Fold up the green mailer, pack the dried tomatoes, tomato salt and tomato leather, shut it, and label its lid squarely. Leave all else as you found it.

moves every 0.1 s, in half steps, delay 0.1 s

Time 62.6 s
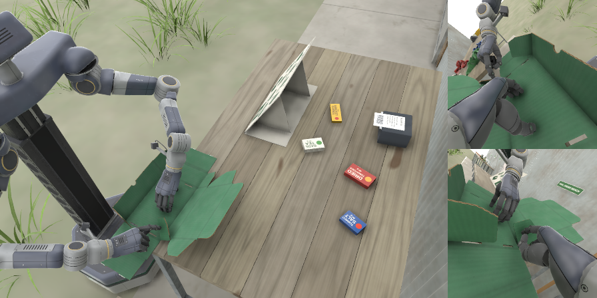C550 R414769380538591517583458536000t533578594i530611621m505540564r490538559l478537555e306706338 L428770423501600500551500586074t515497624i520409625m504408624r487405621l472404607e426718518

R479496502497498504500 L499470507e512476501
R451480482496480506500i499500501 L498432514t500502500m500500501e516458510
R443472475495474507500i499499501 L497408529
R454476481495476507500i499498501 L498424535
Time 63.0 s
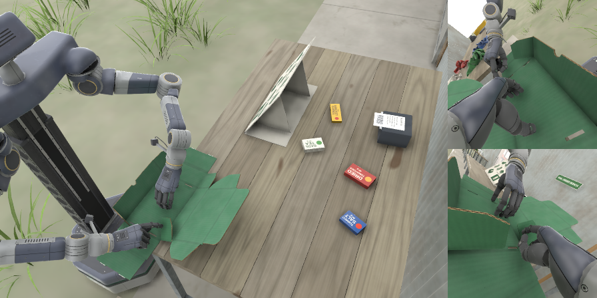C550 R409768379534592516584462540000t533578594i529612621m505540564r490538559l478537555e298705339 L428760425501600501551498586077t515499624i521407625m504407625r487405621l472404607e428711521

R478488493 L502464521
Ri500499500
hold
hold
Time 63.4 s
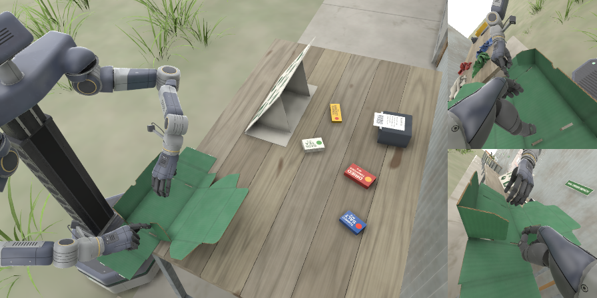C550 R405766378531594517581465547000t533578594i529610621m505540564r490538559l478537555e296706339 L428753428501600501551498586078t515500624i521407625m504406625r487405621l472404607e428710523

hold
R494496501500498500500 L498492505
R483488493497488504500 L502468526
R471478483495480507500 L502444548498500501500
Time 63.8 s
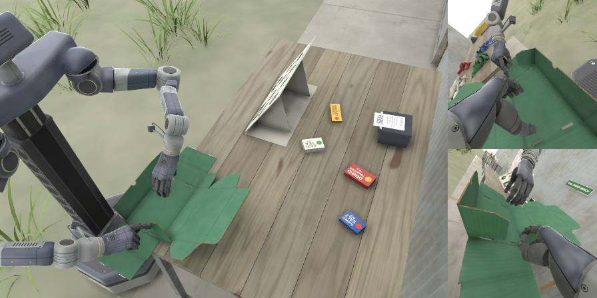C550 R403765377529594518579466550000t533578594i529610621m505540564r490538559l478537555e295705339 L429750431501600502551498586078t515500624i521407625m504406625r487405621l472404607e428708525

R468470481492476511500 L504446570493500504500
R474466484490474512500 L505464585488498506500e463508577
R491458496490474512500 L506482596485498510500e446526584
R507452505489474510500 L507492597481498512500e434536578
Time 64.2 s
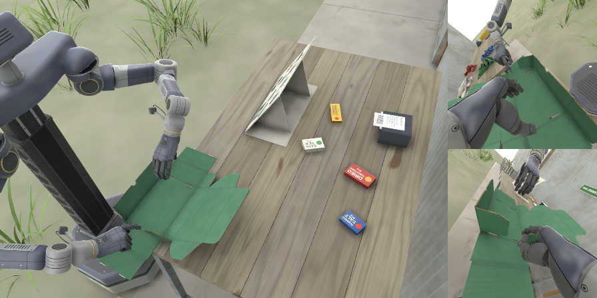C550 R398757373518597516570476567000t533578594i529610621m505540564r490538559l478537555e297698337 L430741448497600493550508586078t515500624i521407625m504406625r487405621l472404607e420710541

R518446513489476510500 L507498597480496513500e428538570
R522442518489476510500 L507498597481496512500e429536559
R525440519489476510500 L507498597481498512500e431532546
R525446519489478510500 L505498589483498511500e439526535
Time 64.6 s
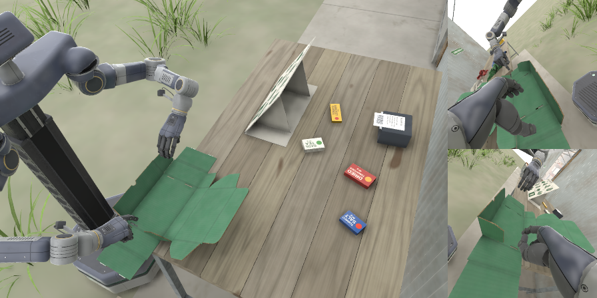C550 R402745376508599510558487581000t533578594i529610621m505540564r490538559l478537555e311686335 L431741469488597477546526585078t515500624i521407625m504406625r487405621l472404607e403719555

R515466512494486505500 L503500555490498507500e466514517
L500500518
R497500499500500500500
hold
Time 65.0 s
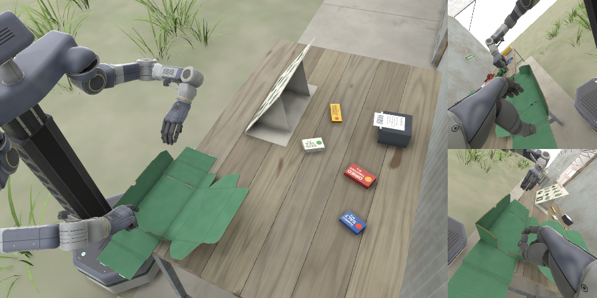C550 R404740378505600507553491584000t533578594i529610621m505540564r490538559l478537555e316683335 L432740476485595472545531584078t515500624i521407625m504406625r487405621l472404607e399721558

hold
hold
hold
R497500499 L498500501
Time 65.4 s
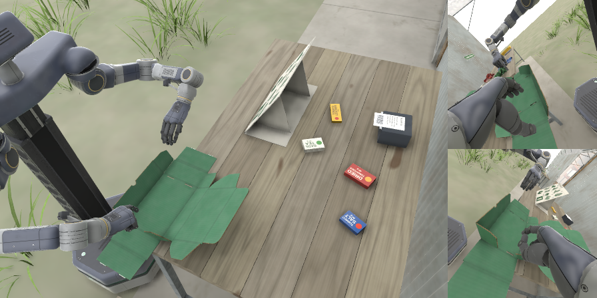C550 R404741378505600507553491584000t533578594i529610621m505540564r490538559l478537555e316683335 L432740476485595473545531584078t515500624i521407625m504406625r487405621l472404607e399720558

hold
hold
hold
hold
Rt500494508i499500501m500499505r500500501
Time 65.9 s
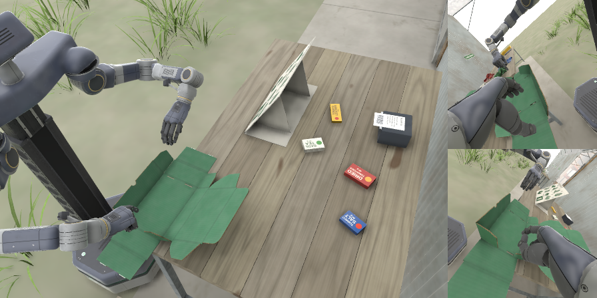C550 R404741377505600507553491584000t533578594i529610621m505540564r490538559l478537555e316683335 L432741476485595473545531584078t515500624i521407625m504406625r487405621l472404607e399720558

R496500502t497472524i496498501m500500522r500496511l501498504
Rt491443531i494497502m499526552r499507543l501497525
Rt486428521i494496502m499559554r497542561l498520549
Rt485437506m499557536r496570547l493560545
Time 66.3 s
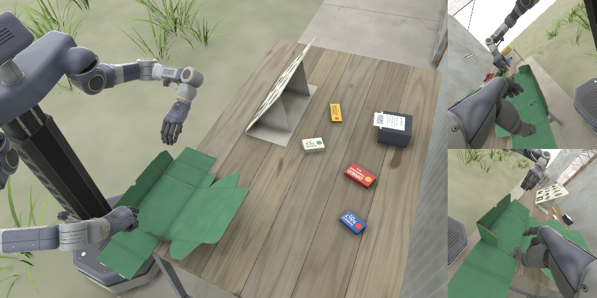C550 R404741377505600507553491584044t525526626i523608623m505562616r489544603l478535583e315683335 L432741476485595473545531584078t515500624i521407625m504406625r487405621l472404607e399720558

Rt490462497m500537509r496559519l492564522
Rt495483496m500519499r501532500l497546497
Rm500510499r501511498l500517493
Rr502505499l500509495
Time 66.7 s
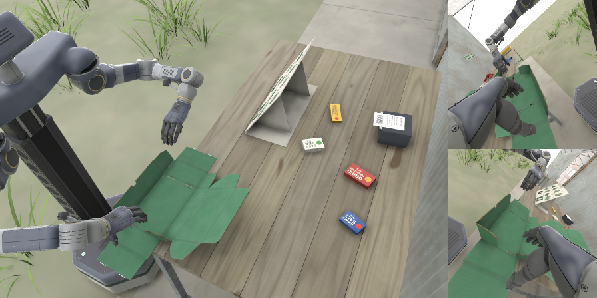C550 R404741377505600507553491584096t515489623i521606624m504605625r487605622l472600605e316683335 L432741476485595473545531584078t515500624i521407625m504406625r487405621l472404607e399720558

Lt506497501i500496499m500499500
Lt534477499i501484496m500488500r500496500
Lt554450485i503465485m500468496r499486498l498495498
Lt548428466i504463480m500457488r497466489l494487493
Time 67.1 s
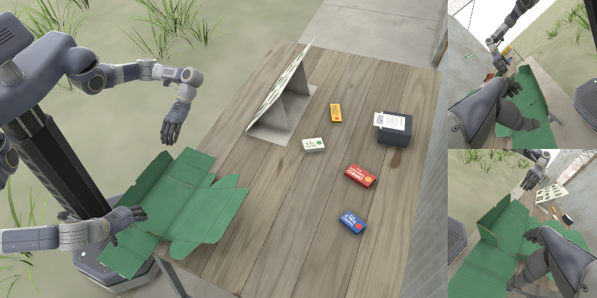C550 R404741377505600507553491584096t515488623i521606624m504606625r488607622l472601604e315683335 L432741476485595473545531584073t550479623i522389620m504392626r487400621l471403606e399720558

Lt512422454i504471480m501456478r496459481l490477483
Lt488443462r496468480l491478481
Li502492492m501491492r499490492l495489490
Lt489490494i501498498m500502501r500499499
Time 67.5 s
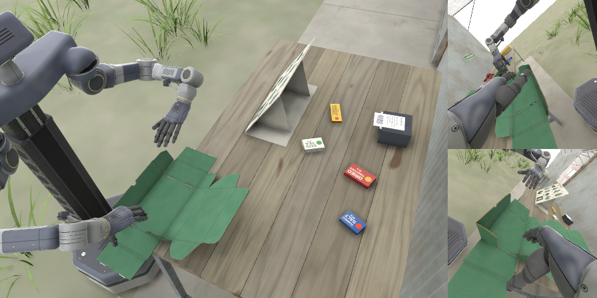C550 R404741377505600507553491584096t515488623i521606624m504606625r488607622l472601604e315683335 L432741475485595473545531584030t562400575i526360600m505349605r483359602l462381590e399720558

Lt497503506i501506506m500527517r501514511l499501500
Lt493512514i502519516m500581513r503556518l502526514
Lt484518517i502525518m501603472r506595490l511568506
Lt478520515m501576444r506583449l516578473
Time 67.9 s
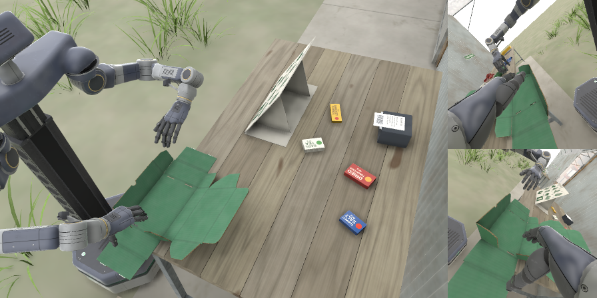C550 R404741377505600507553491584096t515488623i521606624m504606625r488607622l472601604e315683335 L432741476485595473545531584000t551409589i529376614m505433618r486420620l466412604e399720558

Lt482510506m501528451r504542440l512550452
Lt491506502i500507504l507514460
Lt497502500m500500493
Lt499503500m500499495r500500497l501499495
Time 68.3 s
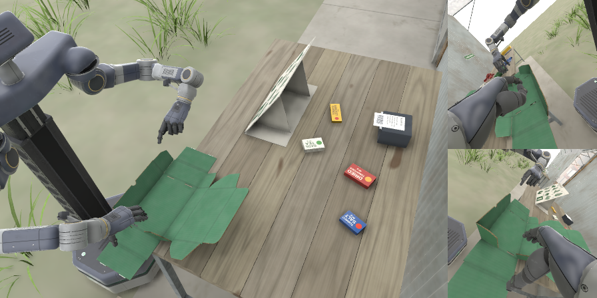C550 R404741377505600507553491584096t515488623i521606624m504606625r488607622l472601604e315683335 L432741476485595473545531584000t534420595i529388621m506461568r490462560l478463556e399720558

Lm500499496
hold
hold
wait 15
R515504539496498502500t500510501i500490501m500492500r500493500l500495503e533486503 L491516513496500502500
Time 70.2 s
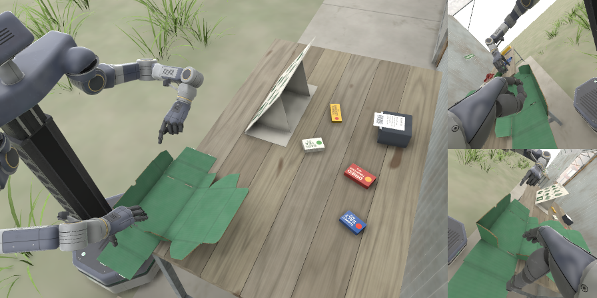C550 R404741377505600507553491584096t515488623i521606624m504606625r488607622l472602603e315683335 L432741476485595473545531584000t533422595i529390622m506460564r490463559l478462554e399720558

R533508578495496503500m500488500r500488500e567478508 L483534529493500504500
R540508592493496504500t500509501l500495502e582478515 L482540536493500504500
R540508592493498504500t500504500i500496500r500496500l500498501e584480520 L482540536493500504500
R536512589495496503500t500507501i500495501m500499500r500498500e588484527 L481540534493500504500
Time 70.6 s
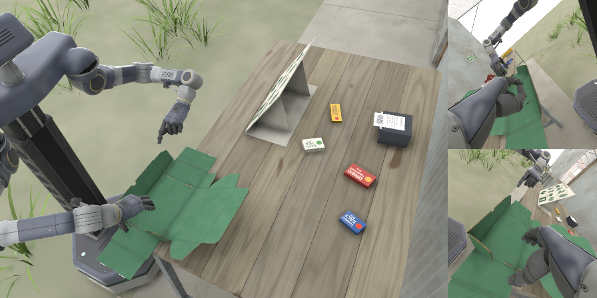C550 R411743393502600503551496586082t515498624i521596625m504595625r488595622l473594607e332678338 L429748481483593469544536583000t533422595i529390622m506460564r490463559l478462554e390727559

R535520581495496503500t500501500i500498500m500499500 L481540530493500504500
R525548557 L483544524495500503500
R514576531497500499500e542534517 L486546516495500503500
R505590515497500499500i500501500e531542513 L490548503
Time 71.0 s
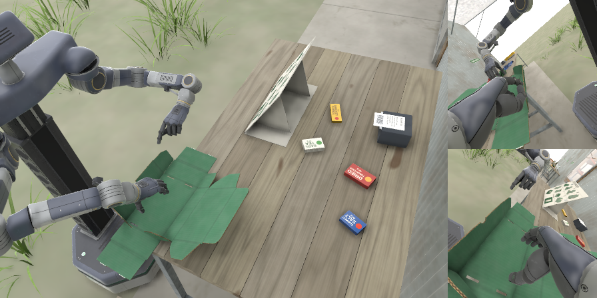C550 R418751408499600500550501587078t515501624i521593625m504594625r488594622l472595607e346680344 L425757487481591463543541580000t533422595i529390622m506460564r490463559l478462554e382732558

R502586508e522548509 L494548492
R499566503500500500500e513542507 L497548486e500508491
R498544501e507528505 L498548483e503510487
R498530501 L499548485
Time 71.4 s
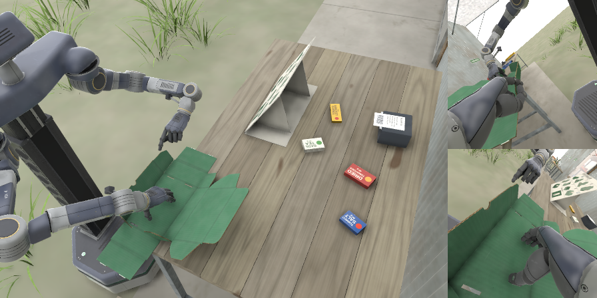C550 R419768410499600499549502587079t515500624i521594625m504594625r488594622l472595607e350688345 L424768485480591463542542580000t533422595i529390622m506460564r490463559l478462554e381736556

R497524499 L503542483
R495520496m499502501 L525516483
R495520496 L548490480500502500500
Rm499503501 L556476469500508500500
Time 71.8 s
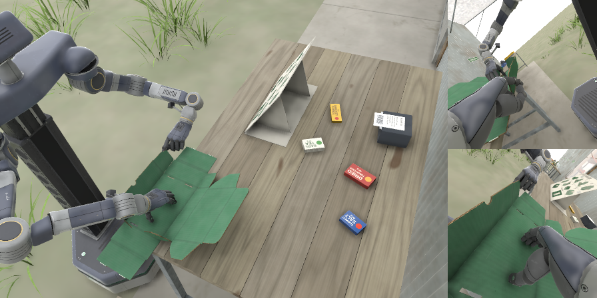C550 R419770410501600500550499587078t515500624i521593625m504592624r488594622l472595607e350691345 L430774481480591463543542580000t533422595i529390622m506460564r490463559l478462554e387736552

L551470454500514500500e584470475
Rm499504502 L537470441500516500500e580470468
L522474433501518497500i500499499e569476460
Rm499505502 L506482428501520497500e559480457
